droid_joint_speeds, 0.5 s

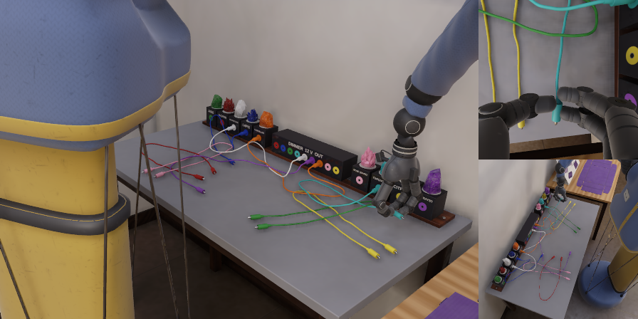R joints 67 87 -112 108 -46 -14 146, 406 -669 53, 0 0 -100, 75 -66 0, 2, tips 0 -14 158, 15 8 160, -15 13 160. Torso joints 920. Base. Camera -837 -649 723, 86 30 -41, 34 -94 2

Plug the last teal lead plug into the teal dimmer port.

[0.30, -0.30, -0.01, 0.11, -0.46, 0.08, -0.39, 1.00, 0.000, 0.008, -0.007, 0.000, -0.008, -0.005, 0.000, -0.008, -0.005, 0.002, 0.000, 0.000, 0.002]
